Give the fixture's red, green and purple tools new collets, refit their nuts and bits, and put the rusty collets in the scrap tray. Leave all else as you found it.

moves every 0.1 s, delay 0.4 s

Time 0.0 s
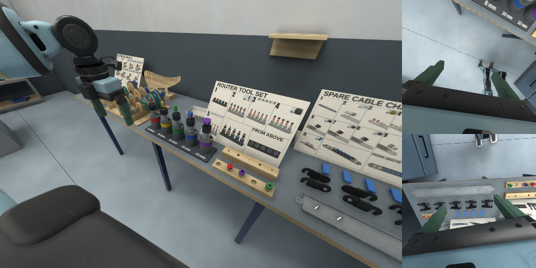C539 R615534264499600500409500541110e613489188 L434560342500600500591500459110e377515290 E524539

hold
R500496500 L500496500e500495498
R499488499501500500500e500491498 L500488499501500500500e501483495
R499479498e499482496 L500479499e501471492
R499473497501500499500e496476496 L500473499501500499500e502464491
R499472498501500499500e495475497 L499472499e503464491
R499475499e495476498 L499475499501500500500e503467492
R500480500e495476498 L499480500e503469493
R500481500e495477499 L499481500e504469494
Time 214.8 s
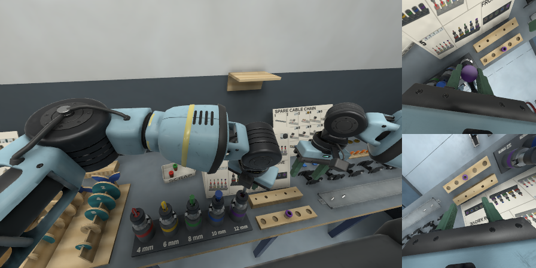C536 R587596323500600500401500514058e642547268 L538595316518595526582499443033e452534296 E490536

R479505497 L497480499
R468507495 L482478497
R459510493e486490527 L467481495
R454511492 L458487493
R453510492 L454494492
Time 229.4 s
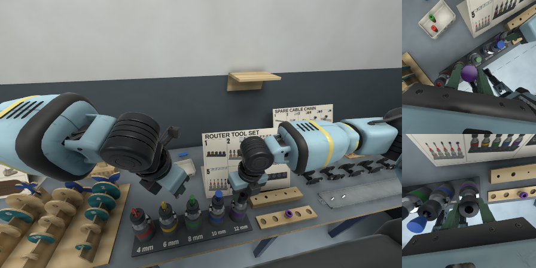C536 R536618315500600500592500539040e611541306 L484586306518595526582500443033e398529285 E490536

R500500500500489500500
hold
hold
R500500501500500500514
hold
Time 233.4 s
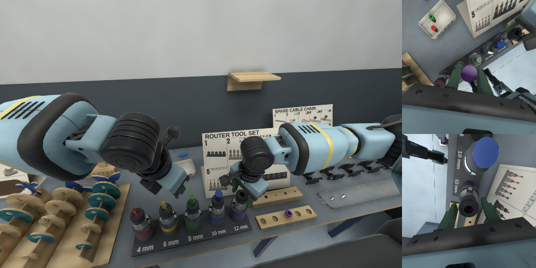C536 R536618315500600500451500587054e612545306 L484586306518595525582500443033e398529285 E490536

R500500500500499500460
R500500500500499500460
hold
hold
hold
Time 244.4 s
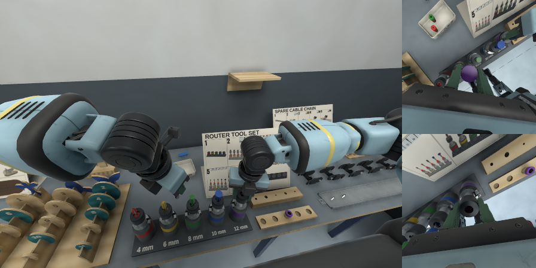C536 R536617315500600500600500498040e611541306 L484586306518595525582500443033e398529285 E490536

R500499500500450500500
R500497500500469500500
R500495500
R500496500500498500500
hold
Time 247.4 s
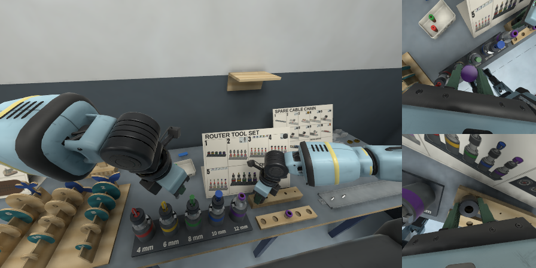C536 R563642328500600500569500572040e624552296 L484586306518595526582500443033e398529285 E490536

hold
hold
hold
R500499499
R500495500
R500489500
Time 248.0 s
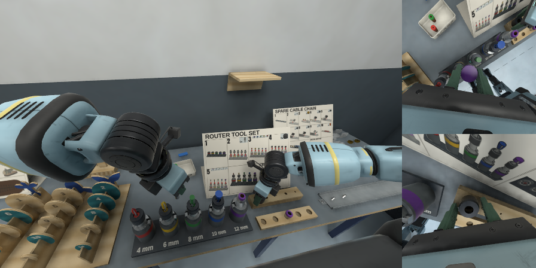C536 R563642328500600500569500572058e624552295 L484586306518595525582500443033e398529285 E490536

R500484500
R499480500500501500482e503490496
R498470499500503500500e504487495
R496460498500506500500e505485494
R489457494499508500500e502485497
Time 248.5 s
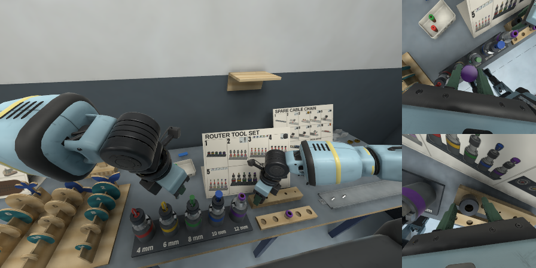C536 R563640328500600500569500572058e625551295 L484586306518595526582500443033e398529285 E490536

R481457491500509500500e496484502
R472463486500509500500e489484510
R466472483499509500500e482485517
R461480481499509500500e476486521
R460486481500509500500
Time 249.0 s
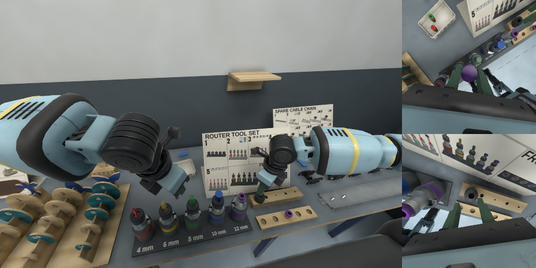C536 R560622327500600501575500566040e627545292 L484586306518595525582500443033e398529285 E490536

R469499485500507500500
R481509491499506500500
R491508496
hold
hold
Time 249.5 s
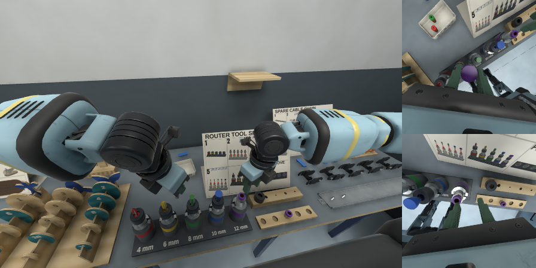C536 R542607318500600501585499552040e616537301 L484586306518595526582500443033e398529285 E490536

hold
R500506500
R500512500
R501514500
R501512500
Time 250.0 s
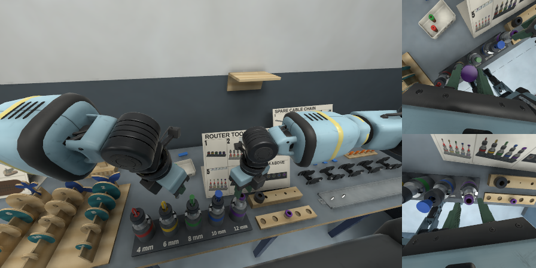C536 R536610315500600500588500547040e612537305 L484586306518595526582500443033e398529285 E490536

R500507500
hold
R500500500
R500500500500501500460
hold
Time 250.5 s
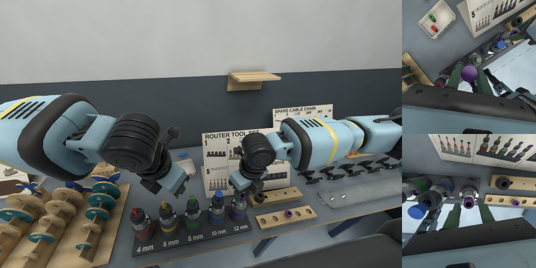C536 R537615315500600500588500548040e611540306 L484586306518595525582500443033e398529285 E490536

hold
hold
R500498500
R500490500
R500480500e502488497
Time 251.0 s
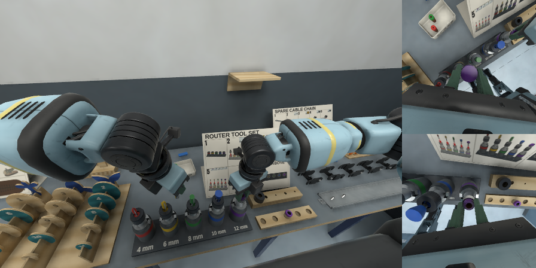C536 R536616315500600500588500547023e611540306 L484586306518595526582500443033e398529285 E490536

R500475499e502485496
R500476499
R500485500
hold
hold
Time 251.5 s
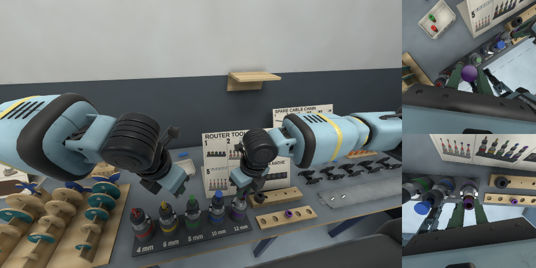C536 R537610315500600500588500547023e612538305 L484586306518595525582500443033e398529285 E490536

hold
R490501508
R479502517501500501500
R468503526502500501500
R461503533e461499521
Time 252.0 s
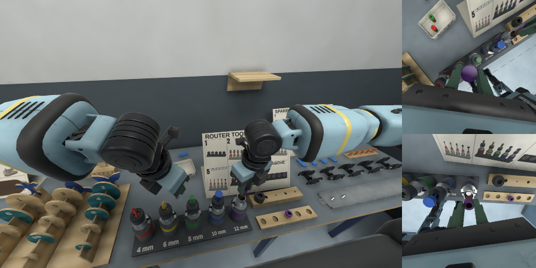C536 R537605315500600500588500547023e612534304 L484586306518595525582500443033e398529285 E490536

R458504535502500501500e457500520
R457504535e457502518
R458504535502500501500e456505516
R458504536502500502500e456507512
R457503536502500502500e455508509
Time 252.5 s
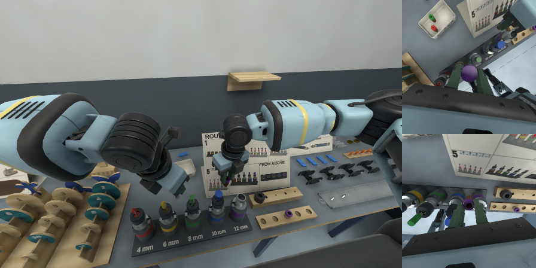C536 R521606328499600501588500547023e599535312 L484586306518595526582500443033e398529285 E490536

R457503536503500501500e453509507
R458505535503500501500e451512505
R458504535e449513501
R461506533502500501500e449514497
R464509530502500501500e449517493
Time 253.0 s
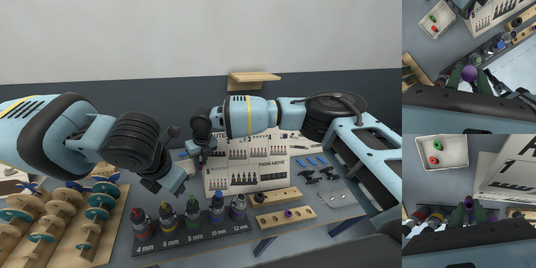C536 R497609347497600504588501547023e574538320 L484586306518595526582500443033e398529285 E490535

R474521523503500501500e461521493
R487539513503500501500e478526495
R496545506502500501500e490527497
R500536503502500501500e496521497
R501523501e498512498
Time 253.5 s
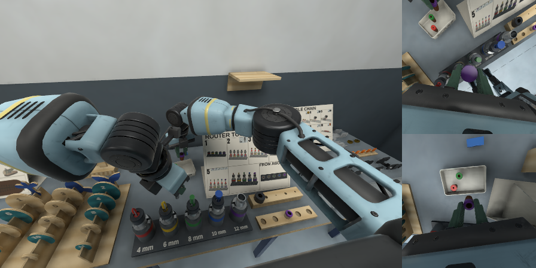C536 R476613364495600506588501547023e545546319 L484586306518595526582500443033e398529285 E490536

hold
R500502500
hold
hold
R501506499
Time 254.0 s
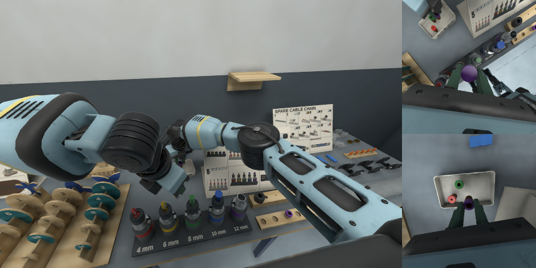C536 R473631366494599509588501547023e538557317 L484586306518595526582500443033e398529285 E490535

R502514497
R502521497
R501524499
R501522499
R500515500
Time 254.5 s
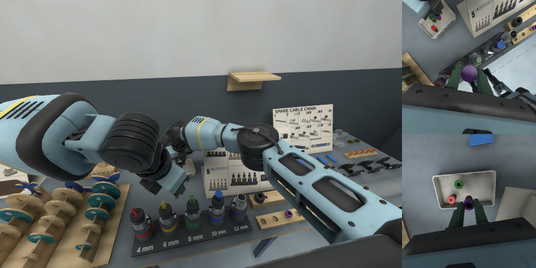C536 R474633366494599509588501547023e538558317 L484586306518595526582500443033e398529285 E490536

R500508501
hold
hold
R500501500500500500515
R500501500500500500510
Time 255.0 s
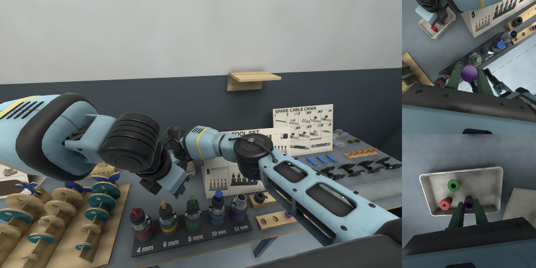C536 R474644365494599509588501547023e537565316 L484586306518595526582500443033e398529285 E490536

hold
R500493500
R500482499500500500505
R500469499
R500458500e508472505
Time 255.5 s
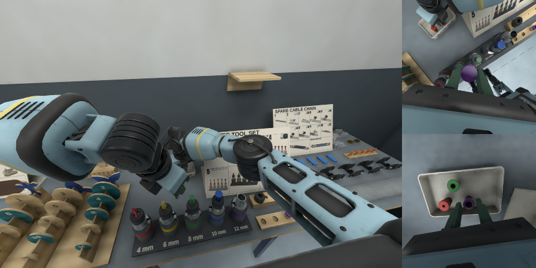C536 R474644365494599509588501547033e536566316 L484586306518595525582500443033e398529285 E490536

R500451499499500500500e507468504
R500447499e506469503
R500447499498500499500e503471501
R500445499
R504446496
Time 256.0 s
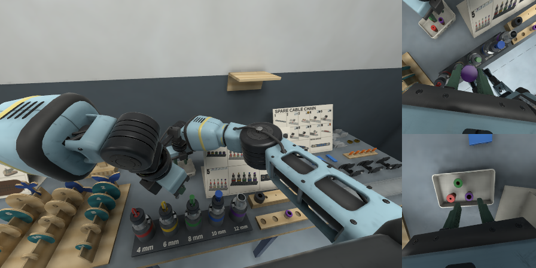C536 R474629365494599509588501547038e540558318 L484586306518595526582500443033e398529285 E490536

R511448494499500500500
R524464489498500499500e529475502
R538486482e547482504
R547505479e557493503
R548515478499500500500e556500500
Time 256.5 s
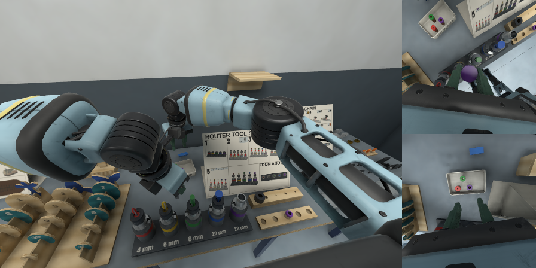C536 R476599364495600508588501547038e544541319 L484586306518595525582500443033e398529285 E490536

R547521478498500499500e551504497
R547524478e549507495
R546521478e548506492
R547521478498500499500e546507489
R547521478e544508486
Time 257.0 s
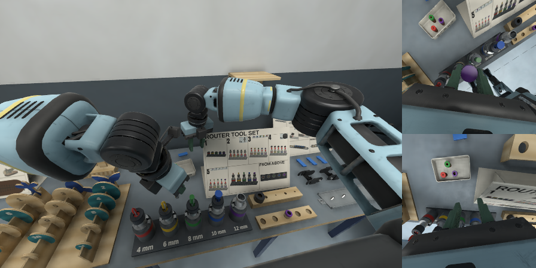C536 R498596354496600506588501547038e568533320 L484586306518595526582500443033e398529285 E490535

R547521478e544509483
R546521479499500499500e542510481
R546521479498500499500e540511479
R546520479e540510475
R546521478e538511472
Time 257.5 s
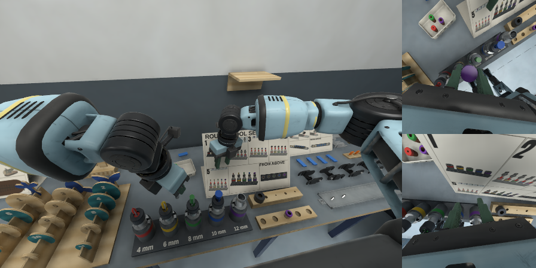C536 R524608342497600505588500547038e595537314 L484586306518595526582500443033e398529285 E490536

R546520478499500499500
R546521478
R546521478
R546521479499500499500
R546520479
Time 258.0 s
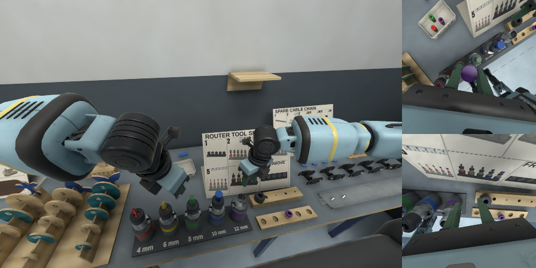C536 R550619331498600503588500547038e618543301 L484586306518595526582500443033e398529285 E490536

R546521478499500499500
R540518481499500500500
R531514485
R519508492
R507503497499500499500
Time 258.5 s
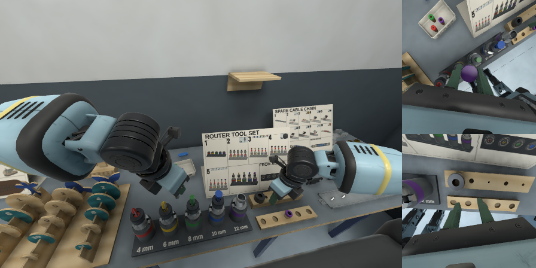C536 R576631319499600502588500547038e636550279 L484586306518595525582500443033e398529285 E490536

hold
hold
R500501500
R501508500
R501516500
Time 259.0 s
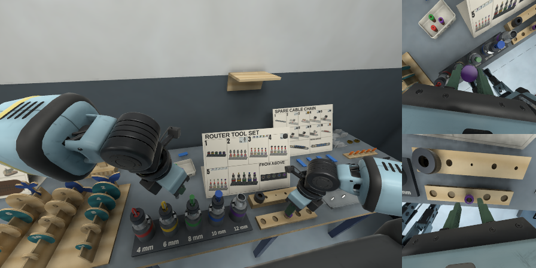C536 R587636314499600500588500547038e642553265 L484586306518595526582500443033e398529285 E490535

R501518500
R500517500
R500510500
hold
hold
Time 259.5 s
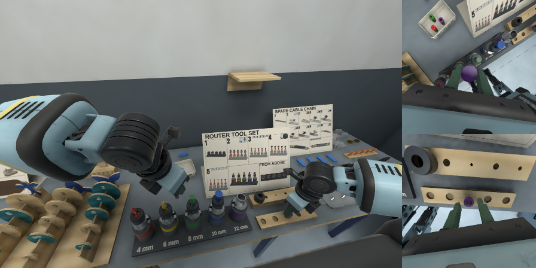C536 R588641314500600500588500547038e642554267 L484586306518595526582500443033e398529285 E490535

R500500500500500500462
hold
hold
hold
R500498500
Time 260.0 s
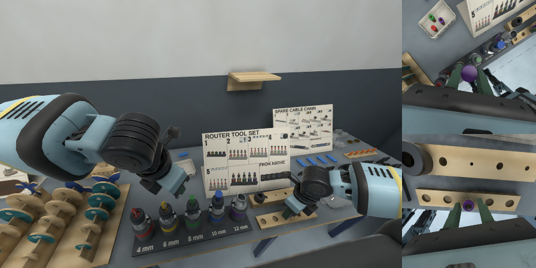C536 R588644314500600500588500547037e641554269 L484586306518595526582500443033e398529285 E490536

R500489500
R500479500
R500475499
R500476499
R500485500
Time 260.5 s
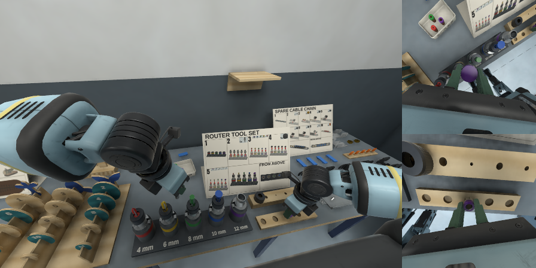C536 R588643313500600500588500547023e641554269 L484586306518595525582500443033e398529285 E490536

hold
hold
R494494507
R487487514
R480480522
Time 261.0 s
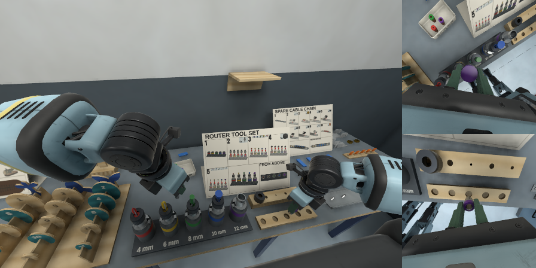C536 R588633313500600500588500547023e643553264 L484586306518595526582500443033e398529285 E490535

R474475526e485489533
R467473521e483485534
R463474512e482486532
R459477500e482488529
R457479491e481488526
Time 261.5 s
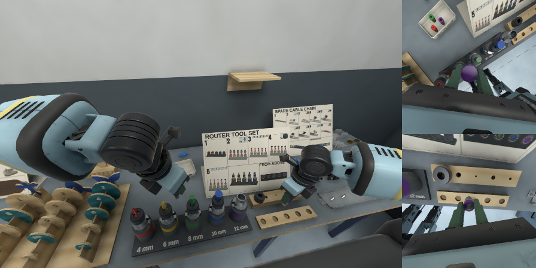C536 R581626321500600500588500547023e640552271 L484586306518595526582500443033e398529285 E490536

R456480487
R456481486
R457481486
R459482487
R467491490e475489521
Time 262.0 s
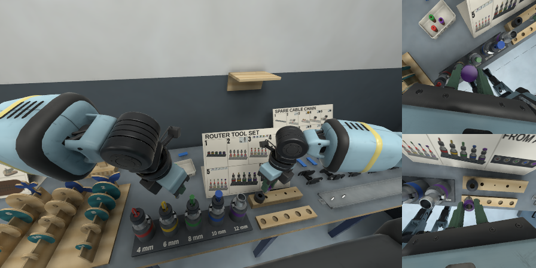C536 R559613323500600501588500547023e630544289 L484586306518595526582500443033e398529285 E490536

R478500493e481493514
R490503497
R497500500
hold
hold
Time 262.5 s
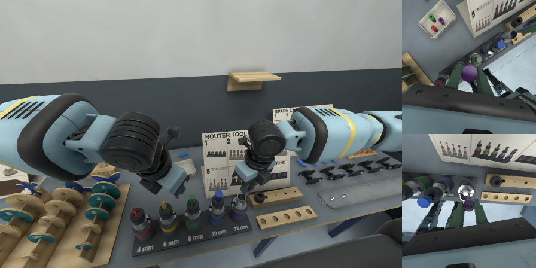C536 R538606315500600500588500547023e615538302 L484586306518595525582500443033e399529285 E490536

R500507500
R500514500
R500517500
R500515501
R500514500
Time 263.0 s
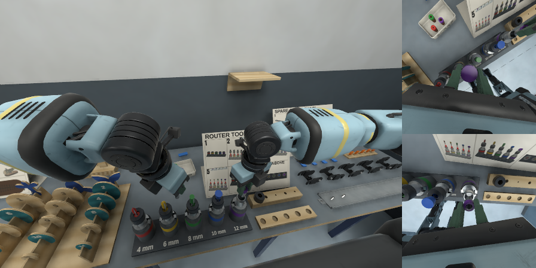C536 R536606316500600500588500547023e613537304 L484586306518595525582500443033e398529285 E490536

R500513500
R501508500
hold
hold
hold
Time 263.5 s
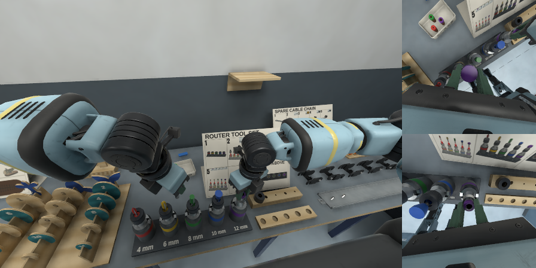C536 R536615315500600500588500547023e612542306 L484586306518595526582500443033e398529285 E490536

R500501500500500500515
hold
hold
hold
R500495500
R500488500
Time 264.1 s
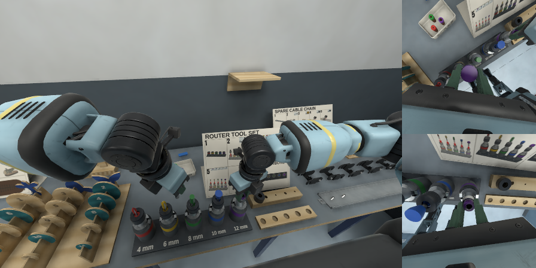C536 R536616315499600500588500547030e612543306 L484586307518595526582500443033e398529285 E490536

R507485504500498500520
R521487510500495500500
R533493515500493500500e525498479
R539500519500492500500e527502476
R539509519500491500500e524508478
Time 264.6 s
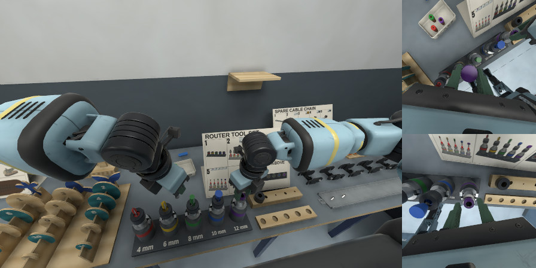C536 R537613316499600500588500548045e612542305 L484586306518595526582500443033e398529285 E490536

R536519517500490500500e519511481
R528530514500490499500e511513489
R518537510501490499500e504513496
R509537504501492500500e500512501
R503529501500494500500
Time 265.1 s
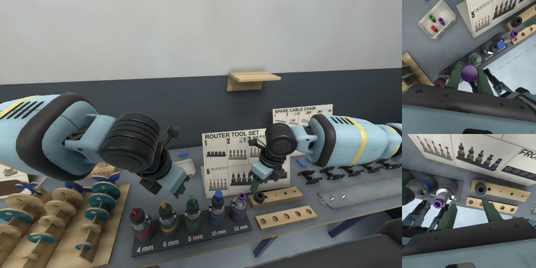C536 R556613325499600500580501560058e625542294 L484586306518595525582500443033e398529285 E490535

R501518501
R500507501501499500500
hold
R500500499
hold
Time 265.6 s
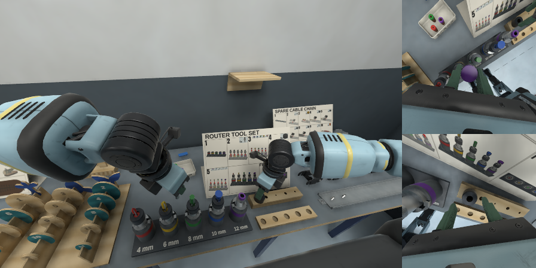C536 R563631328500600500570500572058e627549292 L484586306518595525582500443033e398529285 E490536

R500505500
R500515500
R500522500
R500524501
R500518500
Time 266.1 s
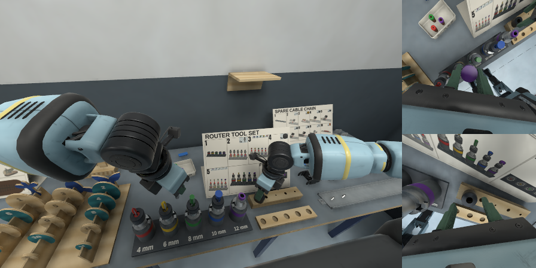C536 R563632328500600501569500572058e627550293 L484586306518595526582500443033e398529285 E490536

R500508500
hold
hold
R500500500500500500460
R500500500500500500460
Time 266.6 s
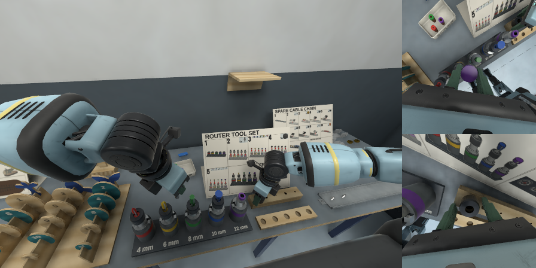C536 R562642328500600500569500572058e625554295 L484586306518595525582500443033e398529285 E490536

R500500500500500500460
R500500500500500500460
R500500499500500500490
R500500500500500500490
R500494500500500500490
R500485500
